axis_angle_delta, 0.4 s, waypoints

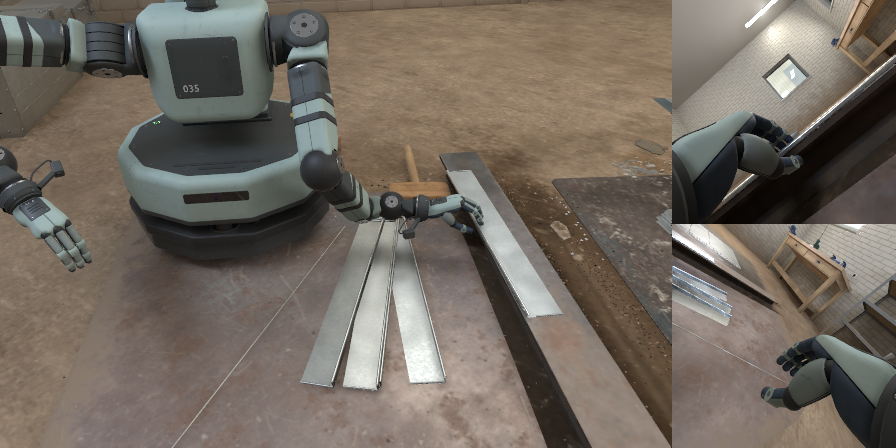R 499 -199 259, 10 28 -96, 71 65 26, 36, tips 13 15 104, 18 63 105, 3 64 105, -10 65 102. L 234 585 76, 24 74 -63, -1 -64 -76, 17, tips 13 -25 105, 18 -56 106, 3 -54 106, -10 -54 102. Camera 1231 201 797, -82 5 -57, 8 100 -3

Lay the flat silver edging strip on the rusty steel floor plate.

right position: 0.0 0.0 0.0; rotation: -0.98 0.12 -0.13 0.1; gripper: 3.6; thumb: 0.0 0.0 0.0; index: 0.0 0.0 0.0; middle: 0.0 0.0 0.0; ring: 0.0 0.1 0.0
left position: 0.0 0.0 0.0; rotation: -0.47 0.88 0.03 0.1; gripper: 1.0; thumb: 0.0 -0.8 0.0; index: 0.0 0.1 0.0; middle: 0.0 0.0 0.0; ring: 0.0 0.2 0.0
